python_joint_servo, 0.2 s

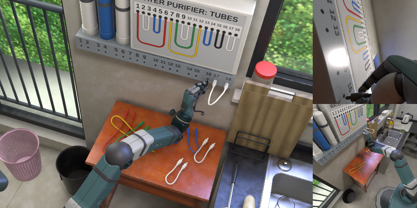R joints 19 44 82 -87 -12, 769 -242 429, 87 -44 24, -15 23 96, 3, tips 9 34 124, 16 57 125, 7 45 63. Torso joints 513. Base. Camera -333 -455 1649, 59 22 -78, 40 -91 4
arm.servo_j([0.339, 0.776, 1.428, -1.512, -0.209])
arm.gripper.move(0.003)
arm.move_thumb(0.009, 0.034, 0.124)
arm.move_index(0.016, 0.057, 0.125)
arm.move_middle(0.007, 0.045, 0.063)
torso.move(0.513)
base.move(0.000, 0.000, 0.000)

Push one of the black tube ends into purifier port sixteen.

arm.servo_j([0.340, 0.787, 1.415, -1.526, -0.192])
arm.gripper.move(0.000)
arm.move_thumb(0.013, 0.047, 0.121)
arm.move_index(0.018, 0.045, 0.121)
arm.move_middle(0.007, 0.045, 0.062)
